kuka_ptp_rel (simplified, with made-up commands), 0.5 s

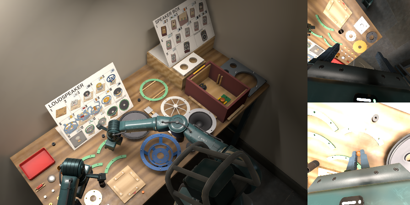R joints 88 -2 -105 44 -83 68 16, 611 13 50, 15 9 -99, 50 -87 0, 12. L joints 125 56 -100 104 113 -104 82, 409 270 313, 1 0 -100, -54 84 0, 110. Torso joints 379. Base. Camera -63 347 1430, 43 -40 -81, -69 -73 0

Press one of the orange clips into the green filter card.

R: PTP_REL {A1 5.28, A2 1.86, A3 1.84, A4 3.53, A5 1.59, A6 4.41, A7 1.59}
R: GRIP(0.2)
